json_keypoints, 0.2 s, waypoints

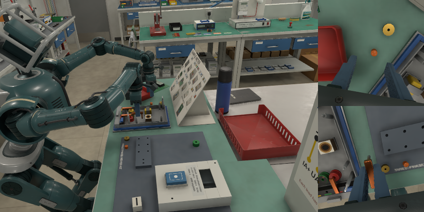R 464 -80 132, 0 0 -100, -11 -99 0, 11. L 560 213 78, 0 0 -100, 19 -98 0, 50. Base. Camera 420 -1019 710, 13 85 -51, 98 -18 -5
{"right": {"points": [463.9, -80.0, 252.3, 465.6, -64.2, 132.4, 462.1, -95.0, 132.3]}, "left": {"points": [559.4, 212.9, 197.8, 566.2, 178.9, 77.8, 553.1, 247.4, 77.9]}, "base": [0.0, 0.0, 0.000]}

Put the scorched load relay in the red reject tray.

{"right": {"points": [475.5, -118.4, 228.1, 476.3, -108.5, 108.1, 474.1, -128.4, 108.1]}, "left": {"points": [547.7, 158.2, 197.8, 551.6, 123.2, 77.9, 544.4, 192.6, 77.8]}, "base": [-0.1, 0.0, 0.000]}
